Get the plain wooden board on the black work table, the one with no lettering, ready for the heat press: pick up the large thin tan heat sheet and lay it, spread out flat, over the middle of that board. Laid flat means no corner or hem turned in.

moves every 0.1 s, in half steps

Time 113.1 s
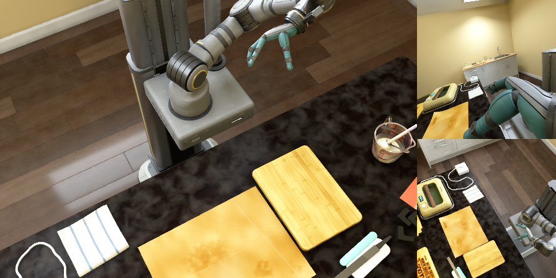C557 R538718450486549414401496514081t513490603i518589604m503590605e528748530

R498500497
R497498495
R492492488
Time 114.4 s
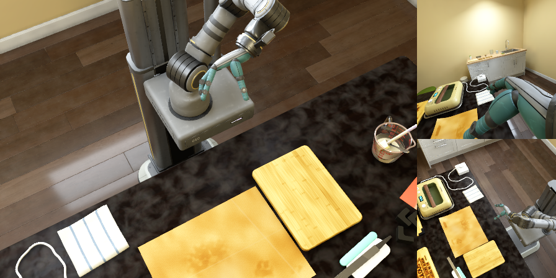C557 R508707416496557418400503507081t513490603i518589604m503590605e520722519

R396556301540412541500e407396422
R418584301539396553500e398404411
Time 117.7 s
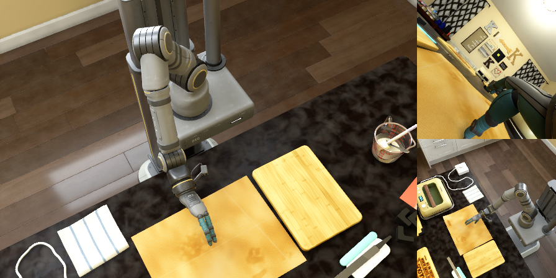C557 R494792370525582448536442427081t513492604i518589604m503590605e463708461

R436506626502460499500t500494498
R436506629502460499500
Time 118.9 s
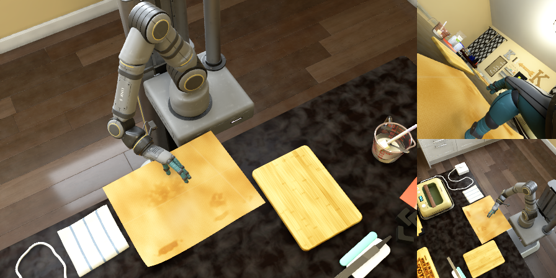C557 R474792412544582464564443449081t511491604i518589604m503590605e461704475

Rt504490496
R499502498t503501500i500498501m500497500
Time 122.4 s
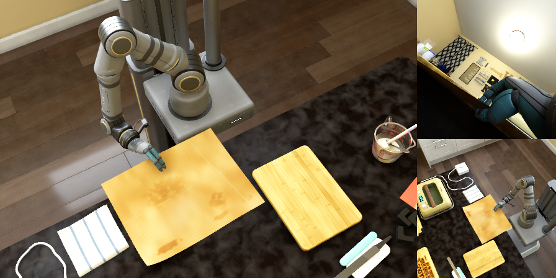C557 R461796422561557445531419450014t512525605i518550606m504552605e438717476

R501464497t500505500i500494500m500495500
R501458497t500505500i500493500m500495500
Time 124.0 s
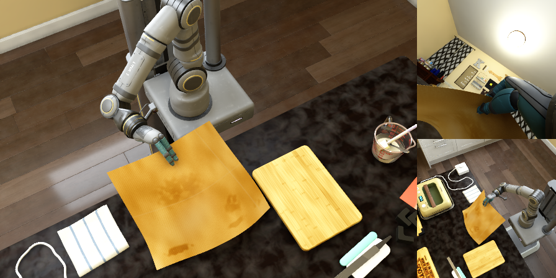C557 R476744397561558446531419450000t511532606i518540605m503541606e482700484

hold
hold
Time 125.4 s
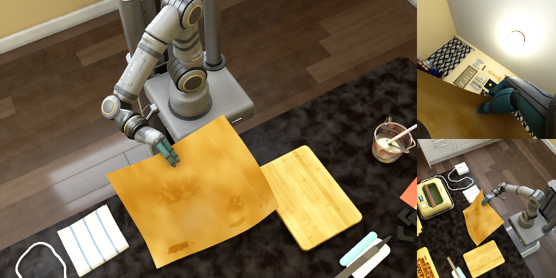C557 R477742395561557445531419450000t511532606i518540605m503541606e482700484

hold
hold
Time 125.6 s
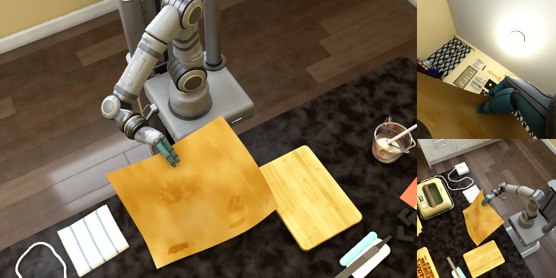C557 R477742395561557445531419450000t511532606i518540605m503541606e482700484

hold
R518462476505494504500
R535424454513486509500
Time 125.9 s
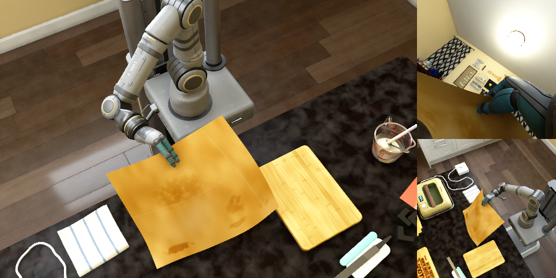C557 R477742395561557445531419450000t511532606i518540605m503541606e482700484

R558398434519476514500
R572396430522470516500
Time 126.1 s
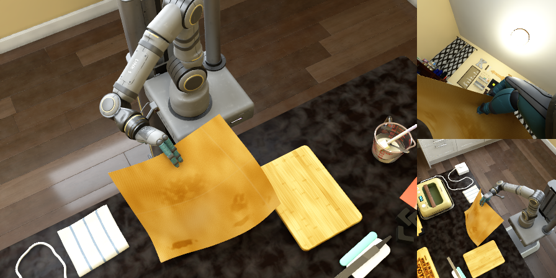C557 R480737392562560449534421449000t511532606i518540605m503541606e483700484

R581414441520462516500
R585436458515458516500
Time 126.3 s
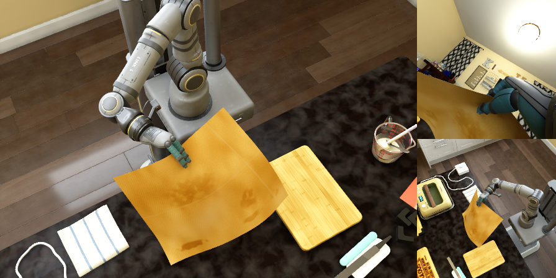C557 R487728386563567461544428447000t511532606i518540605m503541606e480700482

R590454473512452516500
R597466485511450514500
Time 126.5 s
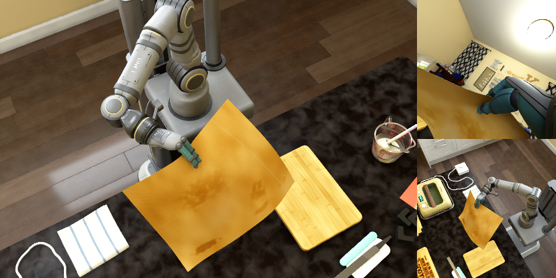C557 R493724384564571471553432450000t511532606i518540605m503541606e477700479

R602476492511448514500e447516446
R607484496510448512500e449520440
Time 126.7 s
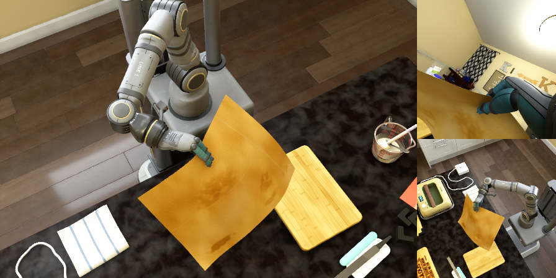C557 R501722383565574482562435456000t511532606i518540605m503541606e473701476

R607488500506446510500e451526431
R608492502503446508500
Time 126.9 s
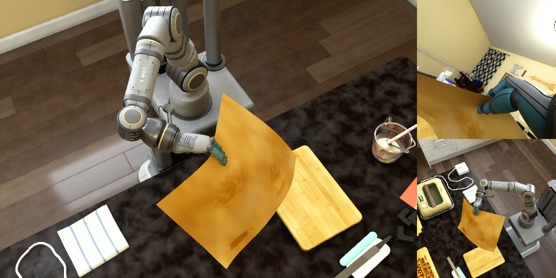C557 R508721383564577493570439464000t511532606i518540605m503541606e469703471

R609494504500446504500
R610496505500446504500
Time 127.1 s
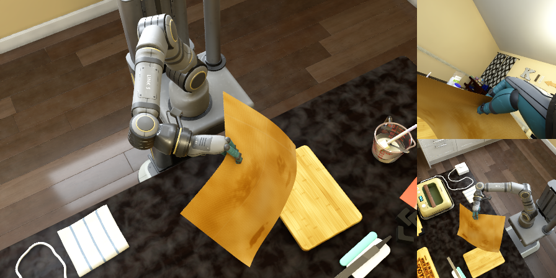C557 R517721384563578502576440474000t511532606i518540605m503541606e466706465

R611498510502444503500
R612498516502444503500
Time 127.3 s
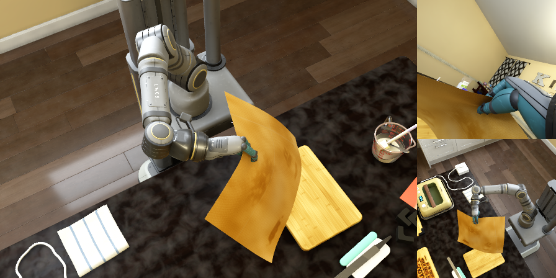C557 R525720385561579511579441485000t511532606i518540605m503541606e466709457

R619502523502446499500
R628506532501448494500
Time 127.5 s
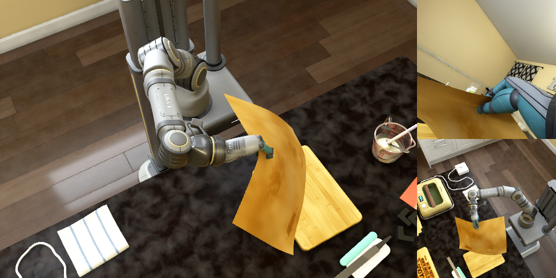C557 R533720387558579521581442496000t511532606i518539605m503541607e469713450

R636510541502452489500
R637518547502452485500e564554437
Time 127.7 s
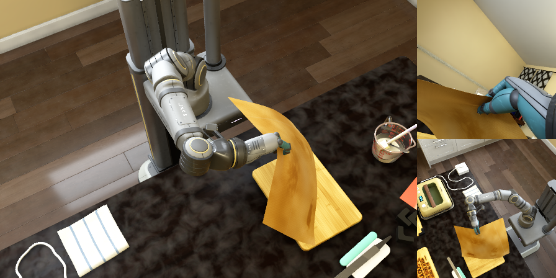C557 R540721389556578526580441504000t511532606i518539605m503541607e473717444

R617528542503456479500
R586544530505458475500
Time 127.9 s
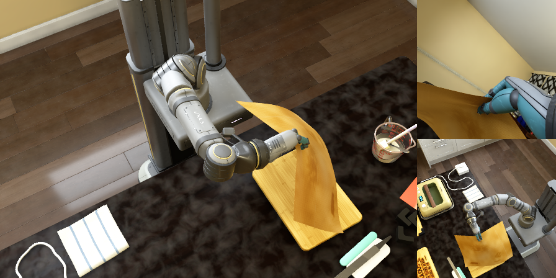C557 R553722393556575536576437516000t510532606i518539604m503541607e478721440

R539574513508470471500
R500604500508480469500
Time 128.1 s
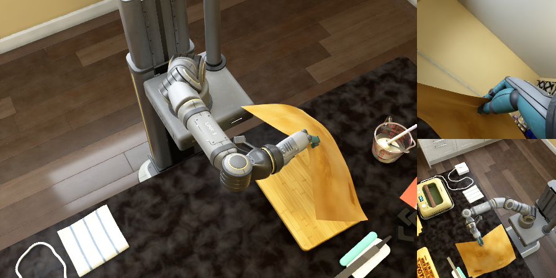C557 R557725395556572541571433521000t510532606i518539604m503541607e481725436

R470626491510490467500e448544471
R450632485509496470500e441550471
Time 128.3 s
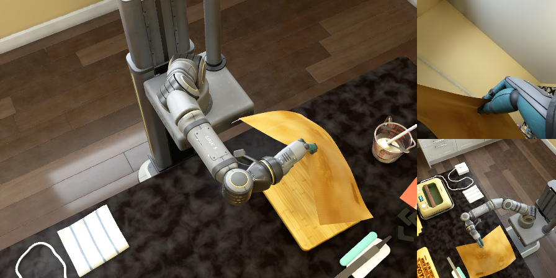C557 R557735395561565546563425522000t510532606i518539604m503541607e478728434

R439630479508498479500e447554472
R430626476e456554476
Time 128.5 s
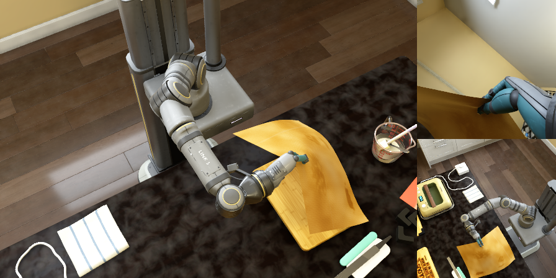C557 R553745394565559548557420521000t510532606i518539604m503541606e473732432

R426622474e464554478
R426622474
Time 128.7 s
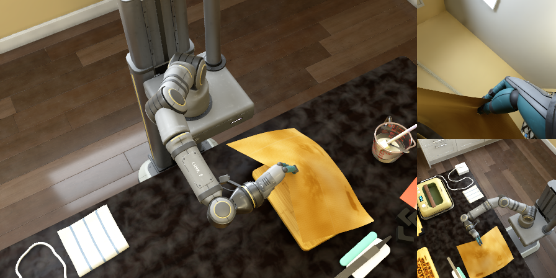C557 R548754392566557549555419520000t510532606i518539604m503541607e470736430

R442620480
R461618487
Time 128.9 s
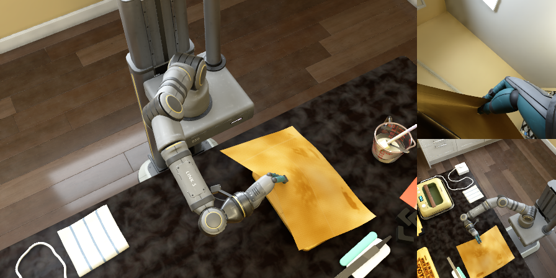C557 R543763390566557549555419520000t510532606i518539604m503542607e468740429

R480612494
R493606497
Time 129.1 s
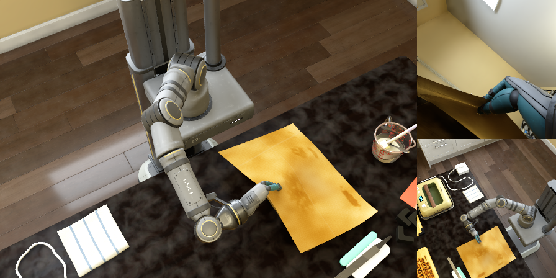C557 R540772389566557549555419520000t510532606i518539604m503541607e468744427

R497602499e501556483
R500596500
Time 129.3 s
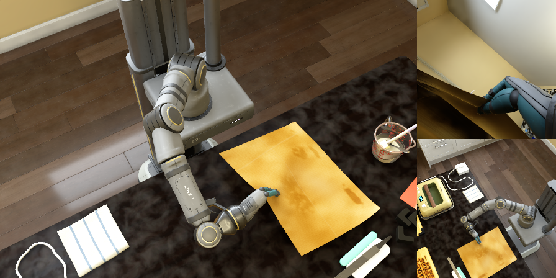C557 R540780389566557549555419520000t510532606i518539604m503542607e468748426

R500570500
R500542500
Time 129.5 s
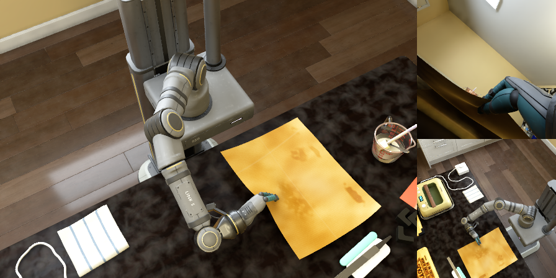C557 R540786389566557549555419520000t510532606i518539604m503542607e468752425

R500518500
hold
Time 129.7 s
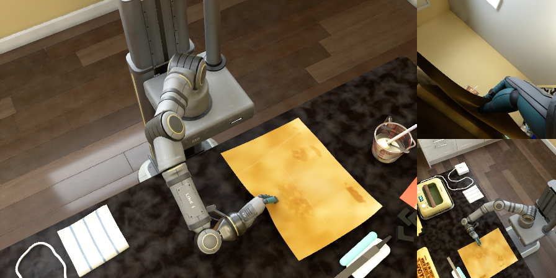C557 R540788389566557549555419520000t510532606i518539604m503542607e468753424

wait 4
R500498500
R501496502
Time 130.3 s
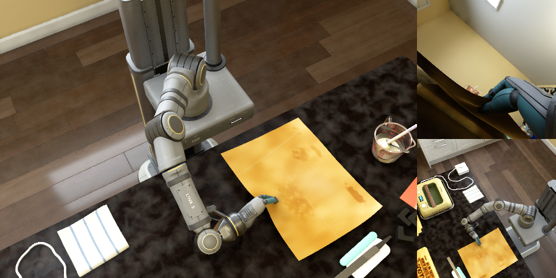C557 R540789389566557549555419520000t510532606i518539604m503542607e469753424

hold
hold
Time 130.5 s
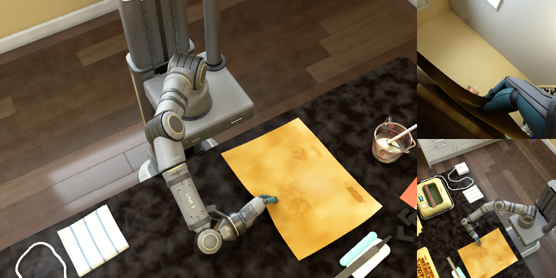C557 R540788389566557549555419520000t510532606i518539604m503542607e468753425

hold
hold
R505500490500506500500
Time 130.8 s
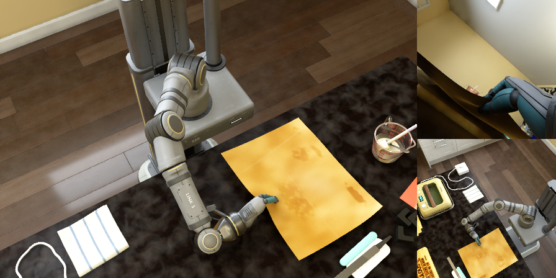C557 R540788389566557549555419520000t510532606i518539604m503542607e468753425

R509500480500514500500
R515500471500520500500
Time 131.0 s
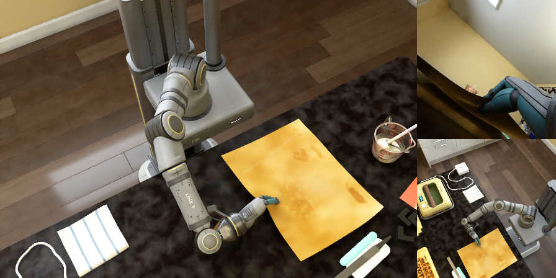C557 R541788388567557548556419519000t510532606i518539604m503542607e468753425

R516500469500522500500
hold
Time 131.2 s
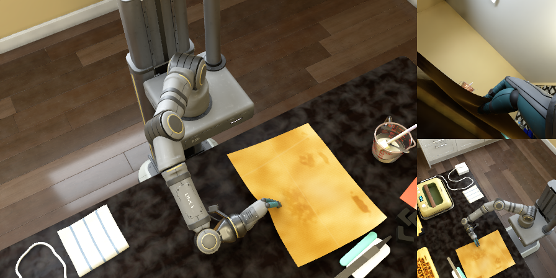C557 R542788385570557543557419515000t510532606i518539604m503542607e468753425

R507500486500510500500
hold
